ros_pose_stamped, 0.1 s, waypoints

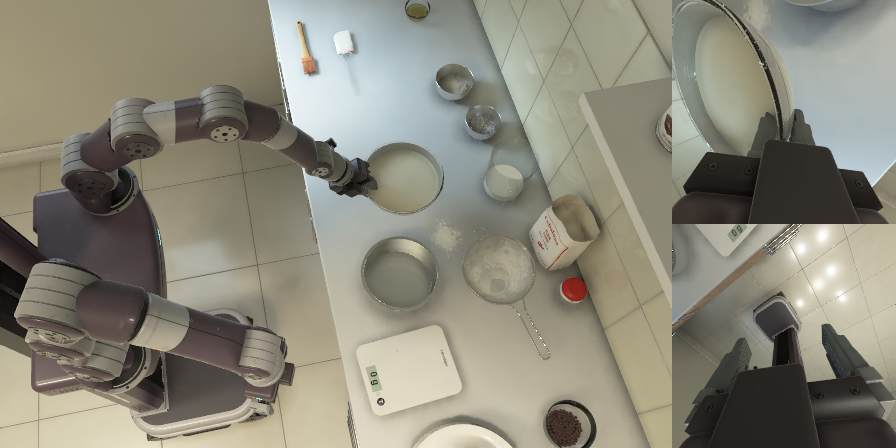R 356 -298 1261, 0 0 -100, -38 -92 0, 94. L 654 167 1021, 57 -2 -82, -82 3 -57, 22. Camera 445 -510 2351, 7 41 -91, 98 -20 -1
right_pose: {position: {x: 0.3561, y: -0.2982, z: 1.2613}, orientation: {x: 0.981, y: -0.196, z: -0.002, w: 0.001}}
right_gripper: {position: 0.0940}
left_pose: {position: {x: 0.6537, y: 0.1670, z: 1.0211}, orientation: {x: -0.661, y: 0.688, z: -0.217, w: 0.210}}
left_gripper: {position: 0.0217}

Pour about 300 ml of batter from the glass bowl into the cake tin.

right_pose: {position: {x: 0.3548, y: -0.2991, z: 1.2615}, orientation: {x: 0.981, y: -0.194, z: 0.000, w: 0.001}}
left_pose: {position: {x: 0.5987, y: 0.0964, z: 1.0411}, orientation: {x: -0.637, y: 0.706, z: -0.228, w: 0.207}}
left_gripper: {position: 0.0126}
